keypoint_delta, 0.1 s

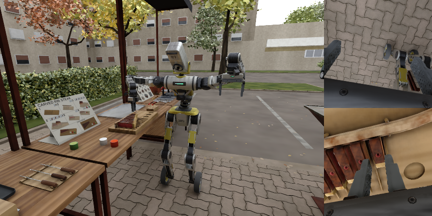R -252 407 1484, 0 100 0, 29 0 96, 22. L 414 195 1050, 0 100 0, -94 0 35, 110. Base. Camera 518, 0 26 97, 100 1 0

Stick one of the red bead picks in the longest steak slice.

R500498500500500501500500500 L500500500 B500500500
